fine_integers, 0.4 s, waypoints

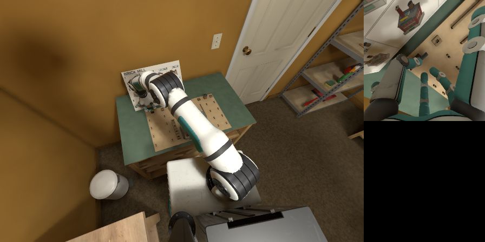R 652 300 84, 3 -19 -98, -100 -7 -1, 26, tips 0 -21 146, 113 -37 129, 12 17 146, -13 17 146, -112 -37 130. Base. Camera 11 179 919, 50 -8 -86, -16 -99 0
65222,30031,8395,22018,-20551,2260,2603,0,-2095,14640,11255,-3698,12920,1209,1686,14641,-1274,1715,14637,-11217,-3657,12981,0,0,0

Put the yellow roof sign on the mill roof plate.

65883,30816,6658,23039,-19311,2255,2637,0,-2089,14642,11281,-3710,12967,1210,1700,14638,-1286,1719,14634,-11272,-3698,12922,-1,9,0
